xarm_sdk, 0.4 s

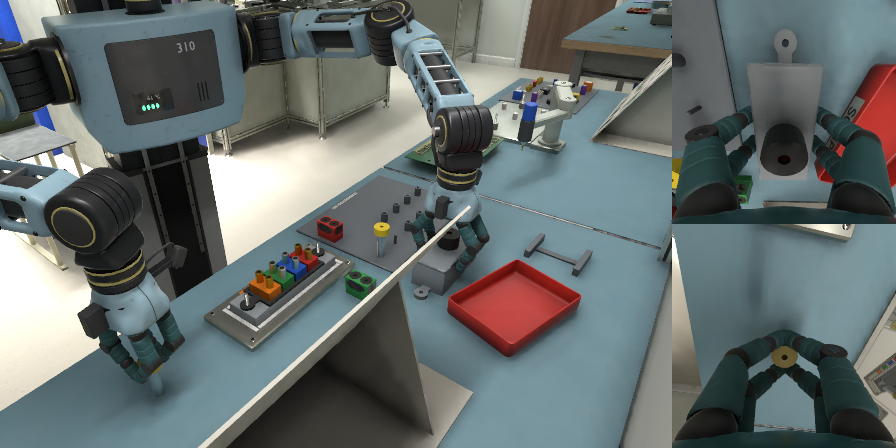R 533 -227 59, 0 0 -100, 90 43 0, 0, tips 19 -3 130, 19 4 130, -19 4 130, -19 -2 129. L 588 258 39, 0 0 -100, 97 26 0, 52, tips 18 34 130, 19 -34 131, -19 -34 131, -19 34 131. Base. Camera 997 -270 508, -68 50 -53, 60 80 -2
right.set_servo_cartesian([533.0, -227.2, 58.8, 180.0, 0.0, 115.7])
right.set_gripper_position(0)
right.move_thumb(19.0, -2.5, 130.2)
right.move_index(18.6, 3.7, 130.4)
right.move_middle(-18.6, 4.3, 130.0)
right.move_ring(-18.6, -2.1, 129.4)
left.set_servo_cartesian([587.6, 257.9, 39.1, -179.8, 0.0, 105.0])
left.set_gripper_position(394)
left.move_thumb(18.4, 34.3, 130.5)
left.move_index(18.6, -33.6, 130.6)
left.move_middle(-18.6, -33.7, 130.8)
left.move_ring(-18.6, 34.2, 130.7)
base.move(0.0, 0.0, 0.0)

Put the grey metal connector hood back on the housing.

right.set_servo_cartesian([532.9, -227.0, 58.9, 180.0, 0.0, 115.7])
right.move_thumb(18.9, 1.9, 128.0)
right.move_index(18.6, -5.2, 125.8)
right.move_middle(-18.6, -2.1, 127.0)
right.move_ring(-18.6, 3.8, 126.8)
left.set_servo_cartesian([587.6, 258.2, 59.4, -179.8, 0.0, 104.9])
left.set_gripper_position(279)
left.move_thumb(18.4, 15.5, 126.9)
left.move_index(18.6, -6.0, 123.2)
left.move_middle(-18.6, -6.1, 123.3)
left.move_ring(-18.6, 5.5, 123.3)
base.move(0.1, -0.1, 0.0)
